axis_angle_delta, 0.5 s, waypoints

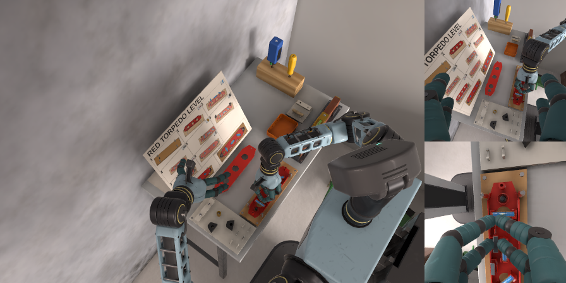R 306 -87 861, -18 25 -95, 98 -3 -19, 0, tips 19 -6 130, 19 7 130, -19 10 132, -19 -9 132. L 435 83 1181, 17 -76 -63, -96 -28 9, 112, tips 19 66 131, 19 -66 131, -19 -66 131, -19 66 131. Base. Camera 114 412 2204, 31 -37 -88, -80 -60 -3

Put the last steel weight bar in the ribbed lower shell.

right position: -0.9 1.2 -0.9; rotation: -0.70 0.71 -0.07 2.4; thumb: 0.0 0.2 -0.1; index: 0.0 -0.3 -0.1; middle: 0.0 -0.7 -0.3; ring: 0.0 0.7 -0.3
left position: 0.0 0.0 0.0
base: 0.0 0.0 0.0
